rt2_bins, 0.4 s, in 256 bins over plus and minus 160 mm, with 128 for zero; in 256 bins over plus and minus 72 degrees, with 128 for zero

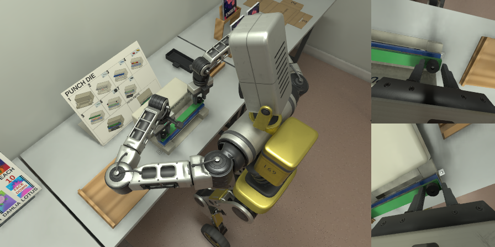R 374 -81 928, 0 0 -100, -18 -98 0, 42. L 362 170 928, -1 0 -100, 0 100 0, 42. Base. Camera -95 520 1863, 38 -41 -83, -74 -68 0

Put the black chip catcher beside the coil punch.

0 128 128 130 128 128 128 158 128 128 130 128 128 128 158 128 128 128
